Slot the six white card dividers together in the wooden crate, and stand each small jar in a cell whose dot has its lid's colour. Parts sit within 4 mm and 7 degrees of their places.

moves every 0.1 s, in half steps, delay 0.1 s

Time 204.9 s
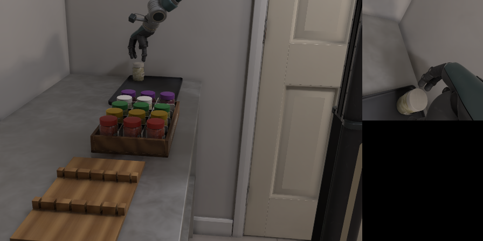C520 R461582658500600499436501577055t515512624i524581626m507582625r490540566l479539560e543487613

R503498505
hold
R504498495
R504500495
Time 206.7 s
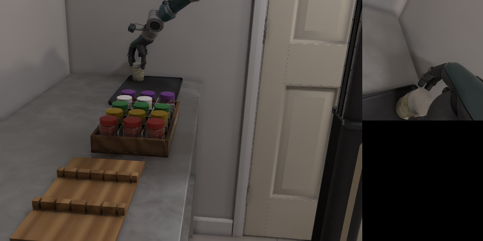C520 R461591660500600500436500577055t515512624i524581626m507582625r490540566l479539560e539497607

hold
R507494493
hold
hold
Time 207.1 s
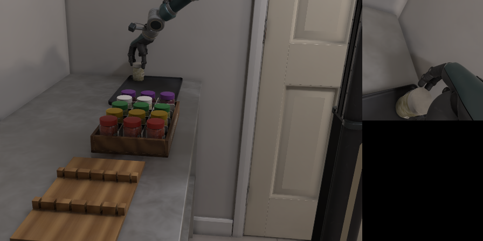C520 R461591659500600500436500577055t515512624i524581626m507582625r490540566l479539560e539496608

Rt500503500i500497500m500497500
Rt500505500i500495500m500495500
Ri500495500m500495500
Rt500504500i500495500m500495500
Rt500504500i500495500m500495500
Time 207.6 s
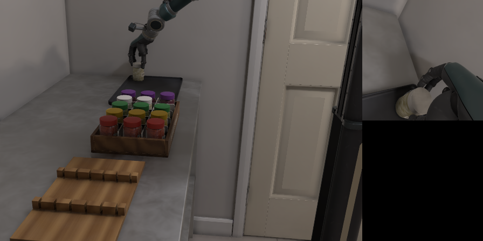C520 R461591659500600500436500577046t515516624i524577626m507577625r490540566l479539560e539496608

Rt500504500i500494500m500495500
Rt500502500i500499500m500499500
Rt500508499i499497499m500498499r500500498l500500499
Rt500513497i499495498m500495498r500500497l500500497
Rt501515497i499493499m499494498r500500497
